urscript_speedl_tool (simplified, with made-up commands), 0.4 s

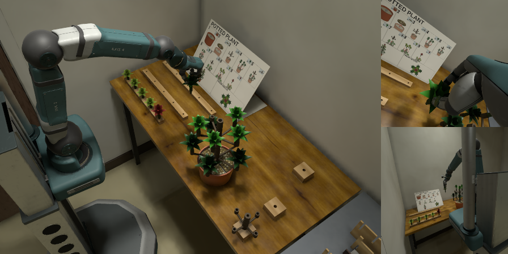R 0 888 960, -4 100 8, 92 0 40, 10, tips 16 29 124, 16 64 125, 7 45 62. Base. Camera 1976, 0 77 64, 100 0 0

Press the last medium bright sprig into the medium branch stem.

speedl(in_tool([-0.208, 0.028, -0.076, -0.04, 0.00, 0.44]), a=5)
rq_move(254)
set_thumb([0.000, 0.000, 0.000])
set_index([0.000, 0.000, 0.000])
set_middle([0.000, 0.000, 0.000])
set_base([0.000, 0.000, 0.000])
